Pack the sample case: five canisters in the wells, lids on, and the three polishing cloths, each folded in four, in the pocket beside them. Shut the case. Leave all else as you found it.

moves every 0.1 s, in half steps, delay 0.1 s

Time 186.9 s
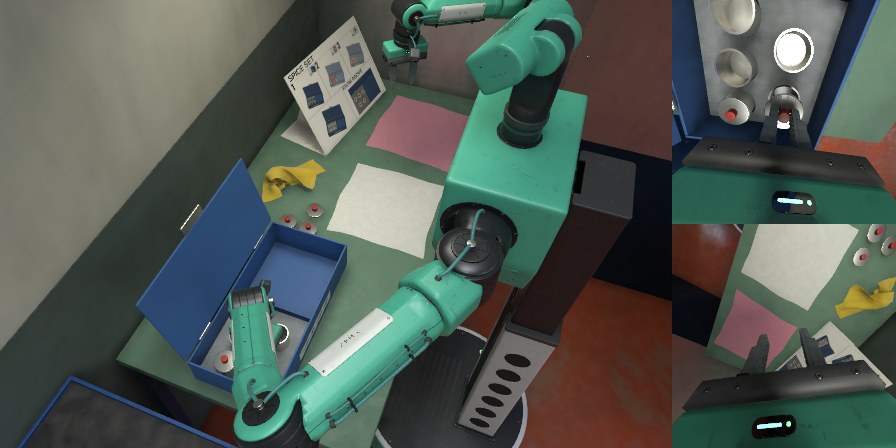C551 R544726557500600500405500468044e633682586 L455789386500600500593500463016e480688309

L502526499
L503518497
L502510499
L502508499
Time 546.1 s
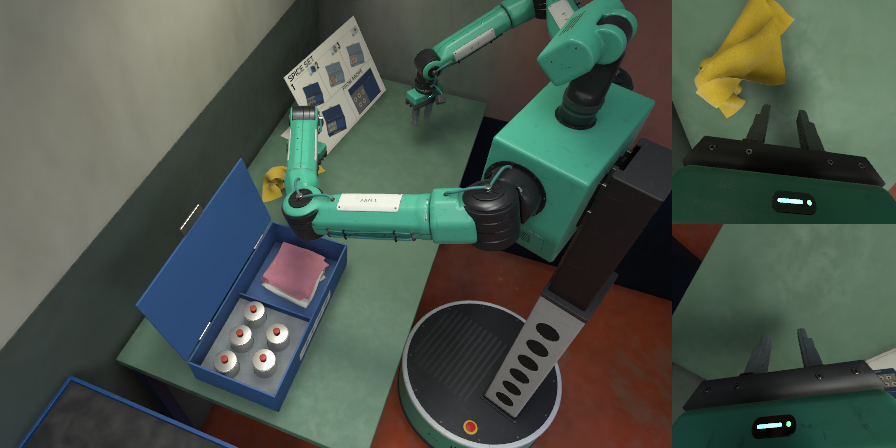C551 R567786588500600500417500444038e649690608 L477792534500600499591500459038e485727442

L500530532502480503500
L500532524502484503500
L500532517502490503500
L500530510502494503500
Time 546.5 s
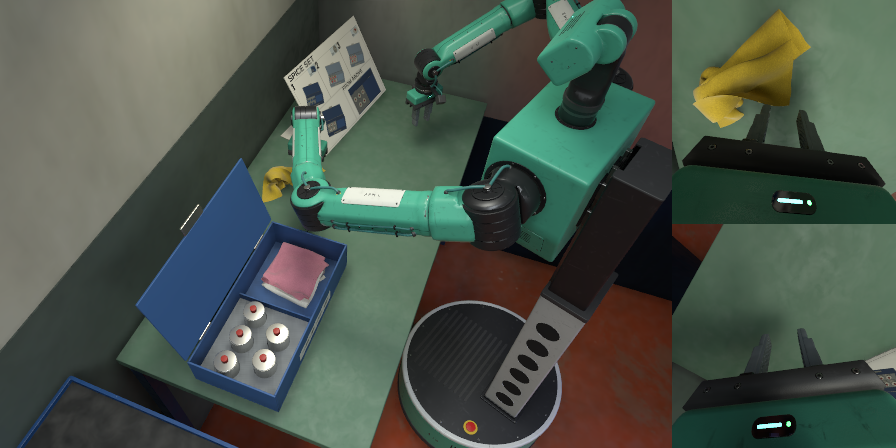C551 R567786588500600500417500444038e649690608 L477799542499600500596501474038e490731450

L501524504
L500514503501498502500
L500506500
hold
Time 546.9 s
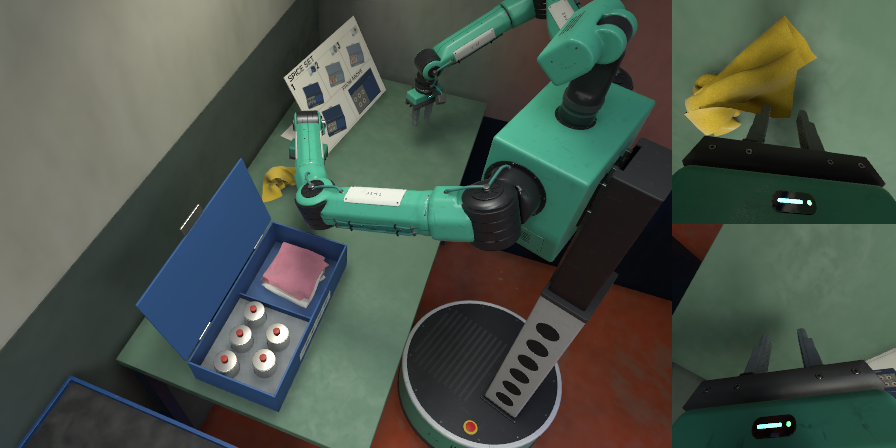C551 R567786588500600500417500444038e649690608 L477804544498600500597502477038e492733453

hold
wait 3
L499498496
hold
hold
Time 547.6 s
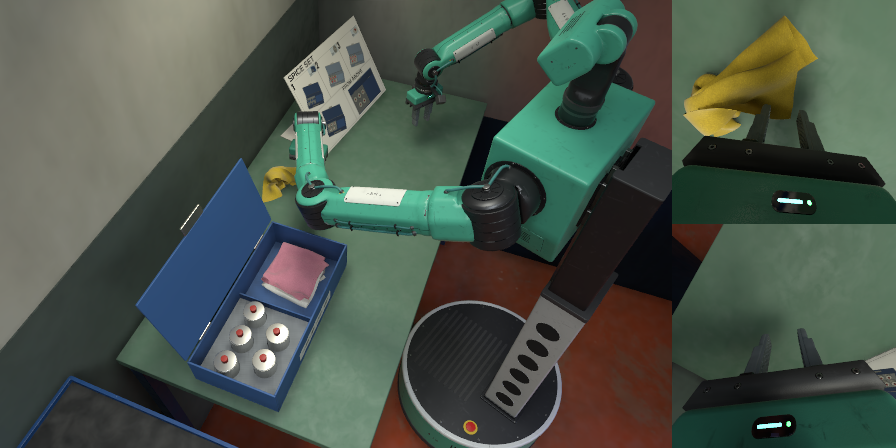C551 R567786588500600500417500444038e649690608 L477804544497600500597503477038e492733453

hold
L502504496
L504512495
L504522495
L507526495
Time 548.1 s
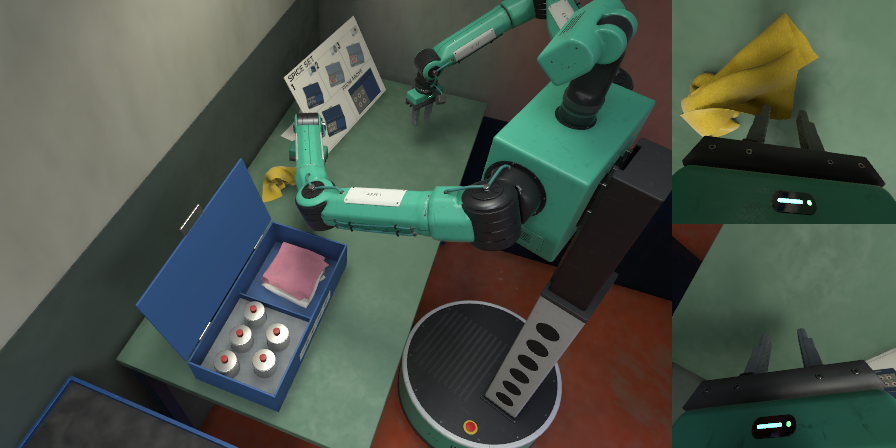C551 R567786588500600500417500444038e649690608 L477806544497600500597503477038e492734453

L505526494
L504522495
L503516498
L503512498
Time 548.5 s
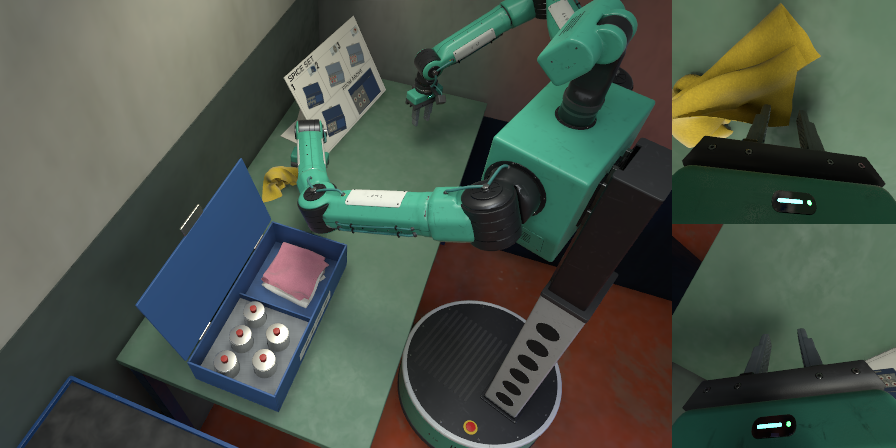C551 R567786588500600500417500444038e649690608 L477811543497600500597503477038e493736453

L502510499
L500510497
L500508497
L500506497
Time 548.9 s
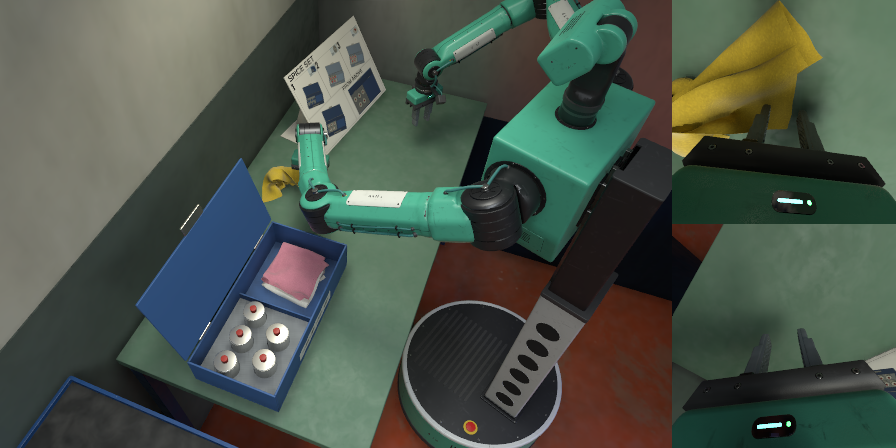C551 R567786588500600500417500444038e649690608 L478815543497600500597503477038e494738453

hold
hold
L500506497500500500496
L498506497501500502492
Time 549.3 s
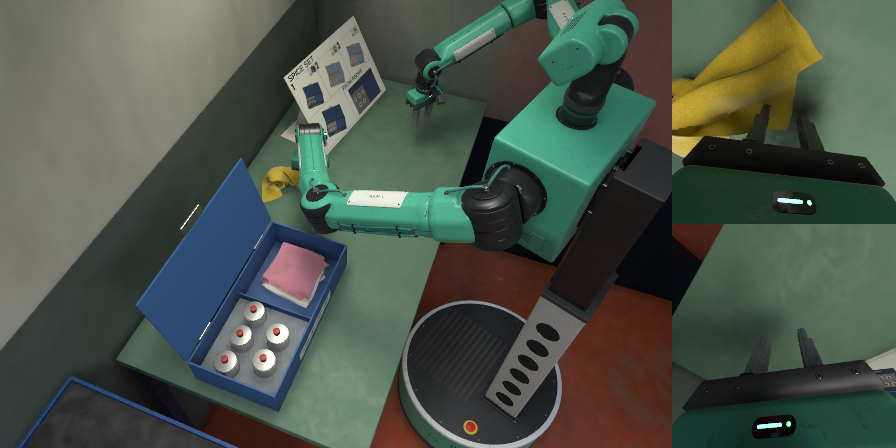C551 R567786588500600500417500444038e649690608 L478815543497600501597503477038e494738454

L496506498
L496506498498498501495
L493506497
L493506497501500502496
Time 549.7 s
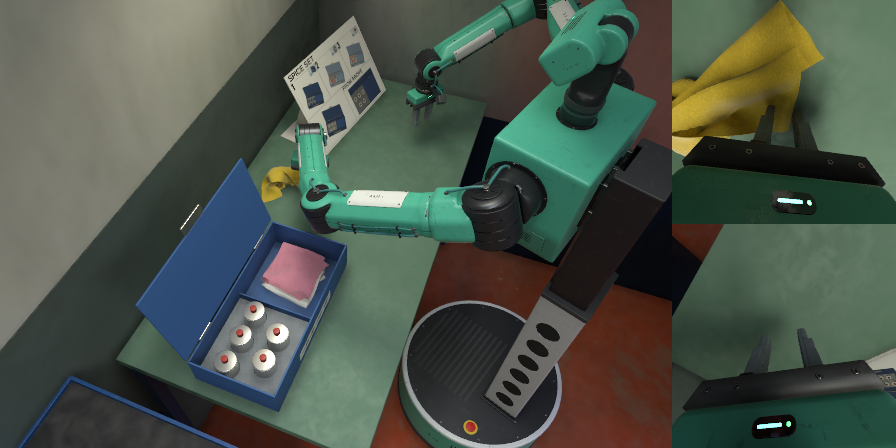C551 R567786588500600500417500444038e649690608 L477815543497600501597503477026e494738454

L492506499
L493506497500500500496
L493506497
L495506496500500500496
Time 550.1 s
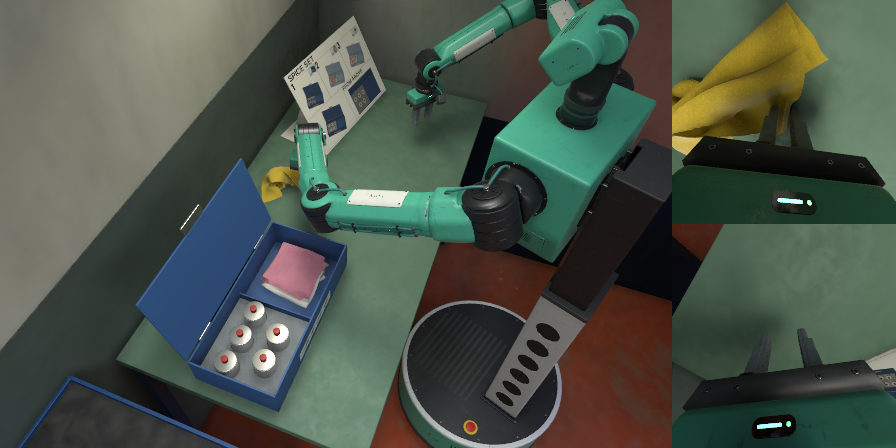C551 R567786588500600500417500444038e649690608 L476815544497600501597503477017e494737454

L495506496
L495508496500500503494
L493508497500500503494
L495508496500500500495
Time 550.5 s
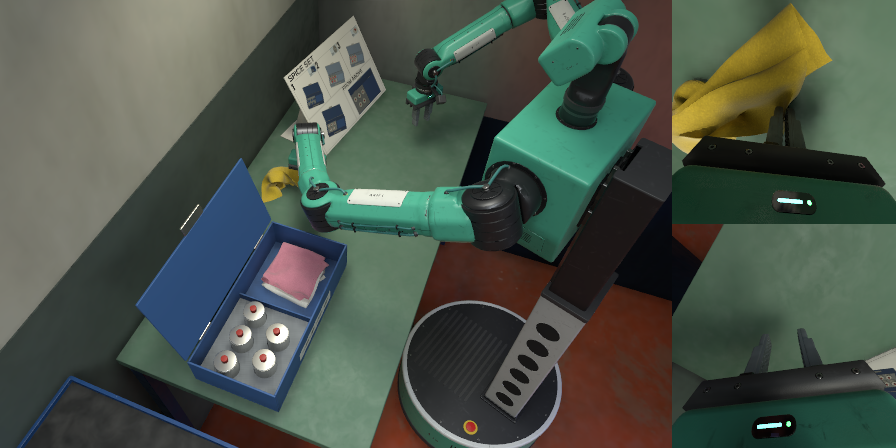C551 R567786588500600500417500444038e649690608 L475815544496600501597504477005e494737455

L493508497
L495508496
L497506495
L497506495
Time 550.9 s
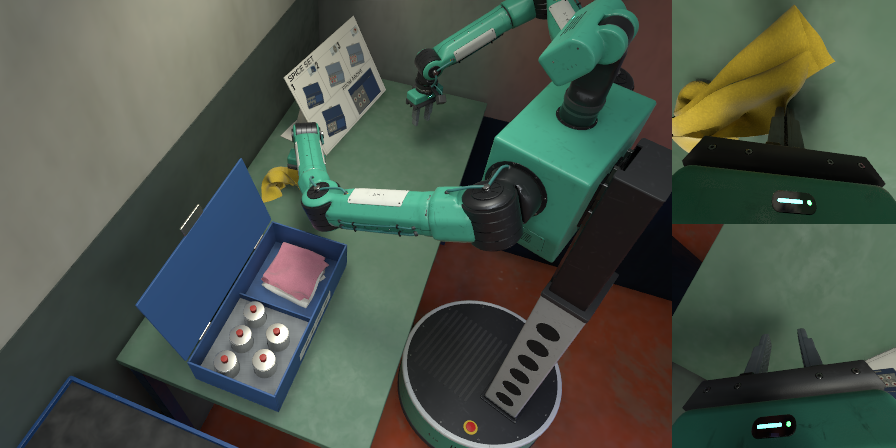C551 R567786588500600500417500444038e649690608 L474815544496600501597504477002e494737455

L497504495
hold
hold
L499502496
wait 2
R500496497500502500500 L499498496
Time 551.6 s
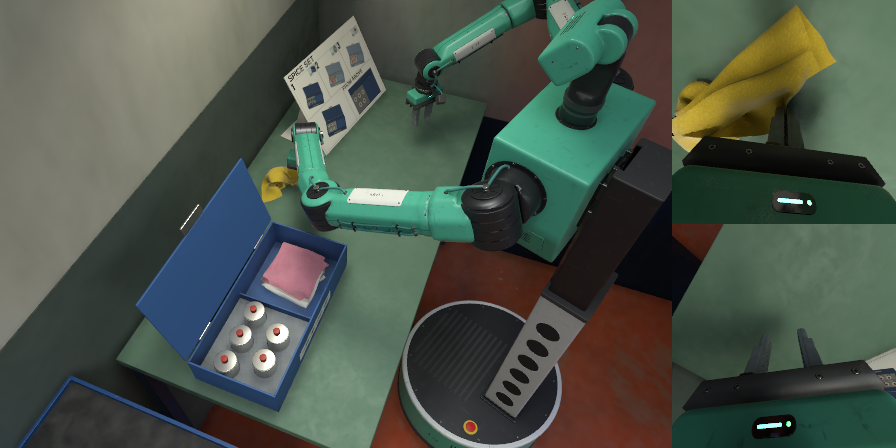C551 R567786588500600500417500444038e649690608 L474815544496600501597504477002e494737455

R500496497500504500500 L499492496
R498494497502506499500 L500482497499500498500
R497490495502508499500 L503470498
R497486495500510500500 L503462498499502496500
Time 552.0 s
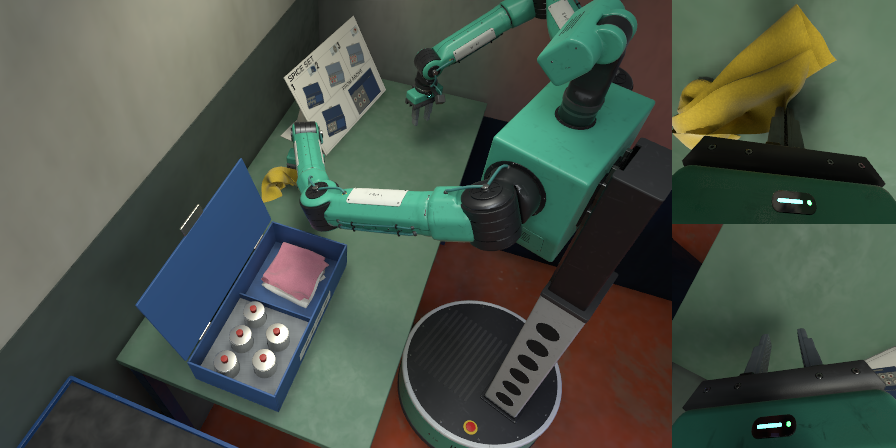C551 R567786588500600500415500447038e649689608 L474813544496600500597504477002e494736455

R497486495500512500500 L505458497
R495484496500514500500 L505452497499502496500
R494484495500514500500 L505448497
R494484495500514500500 L504440495499502498500
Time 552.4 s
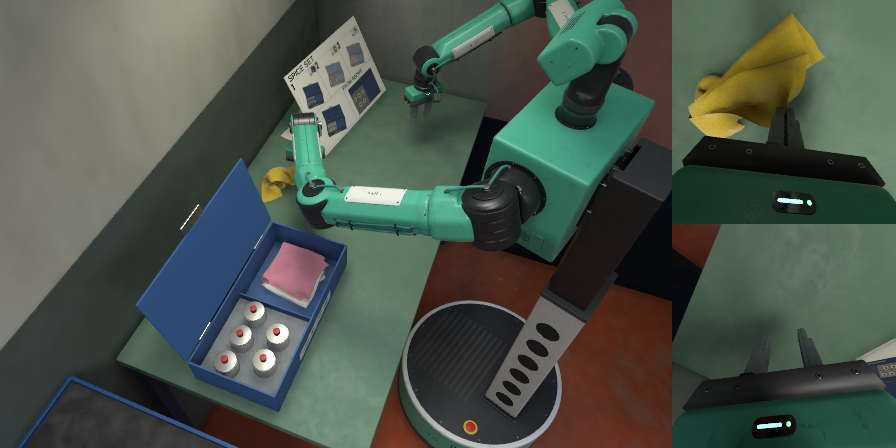C551 R566783588500600500412500453038e648688608 L474806544498600500597502476002e492733453

R495484493500516500500 L504436492
R495484493498516501500 L504432492500502500500
R495484493494516502500 L507434493500504500500
R494484495491516501500 L507430493500504500500
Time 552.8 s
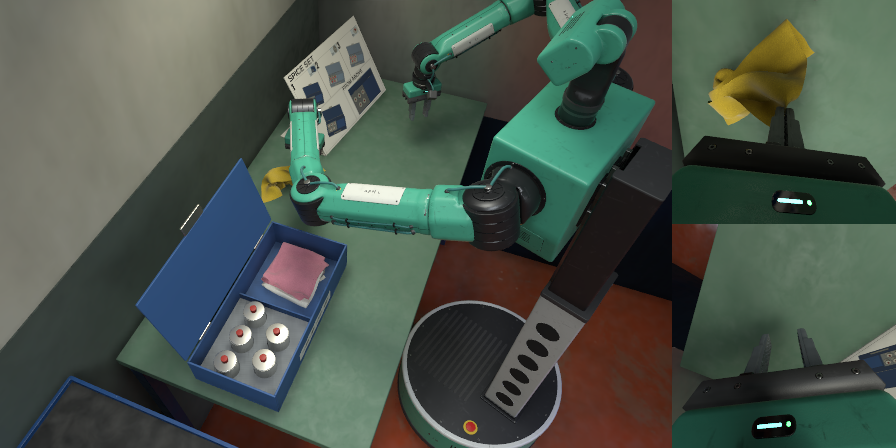C551 R564780587500600499406500465038e648687608 L475791543499600500597501474002e488727451

R493484493490516503500 L507432493
R493484490487516502500 L505432494499502498500
R493484490483518504500 L504432492499504498500
R494484492483518504500 L506432491
